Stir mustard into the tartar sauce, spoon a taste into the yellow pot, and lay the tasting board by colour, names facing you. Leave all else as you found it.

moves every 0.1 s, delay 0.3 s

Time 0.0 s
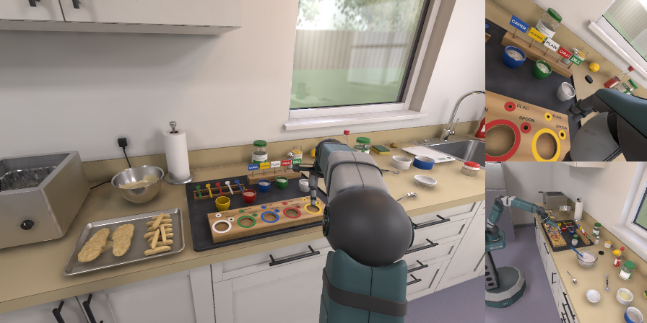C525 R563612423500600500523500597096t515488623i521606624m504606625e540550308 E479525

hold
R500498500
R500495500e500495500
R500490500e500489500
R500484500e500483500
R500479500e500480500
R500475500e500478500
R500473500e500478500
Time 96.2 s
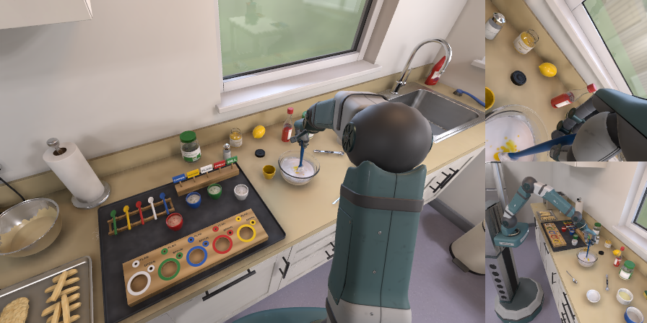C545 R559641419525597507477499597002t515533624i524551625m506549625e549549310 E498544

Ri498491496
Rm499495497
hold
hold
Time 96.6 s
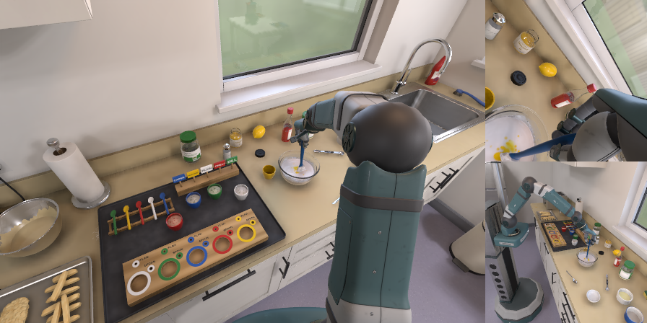C545 R559641419525597507477499597001t515534624i524552626m506549625e549549310 E498544

R482500507500499502500
R466499511500498503500
R464495493500499504500
R478491470500501504500
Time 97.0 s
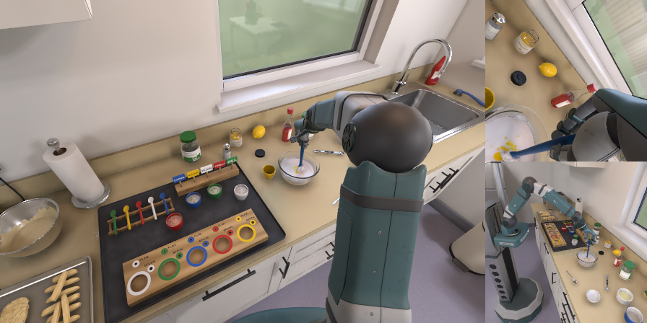C545 R559641419525597507477499597001t515533624i524551625m506548625e549549310 E498544

R503493457500506504500t501514496i497491497
R526501461500510504500t502515495i497490496
R543506478500512503500
R551505495500512501500
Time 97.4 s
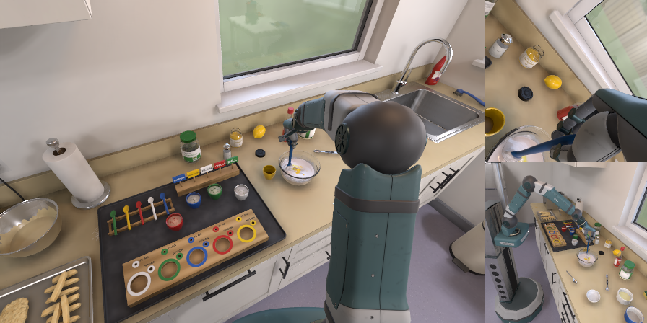C545 R548639415520598507476498597001t515533624i524551625m505548625e546546306 E498544

R550501515499509500500
R542497531499507500500
R525496545500503500500
R507498549500499499500
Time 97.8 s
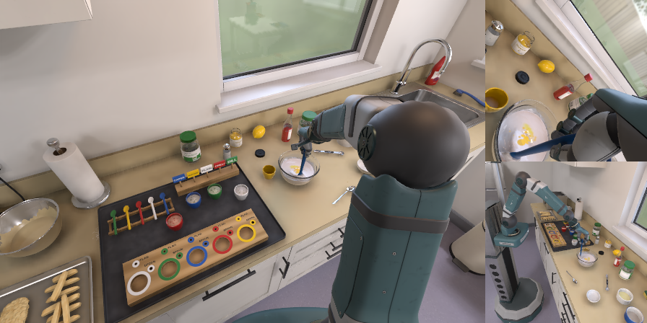C545 R561640406517598505491496600001t515534624i524551625m505548625e549543300 E498544

R485503544501495499500
R468508531501494500500
R463509502501494500500
R469508474501495500500
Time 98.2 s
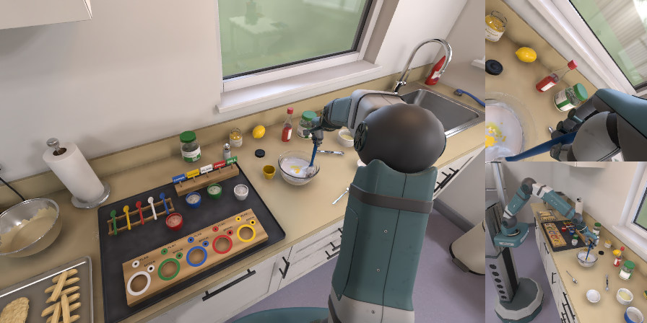C545 R572639422517598503496497600000t515534624i525551626m505548625e553551312 E498544

R487504456501498500500
R500500452500501500500
R489494460499499500500t502513496i496488495
R470489474499495500500
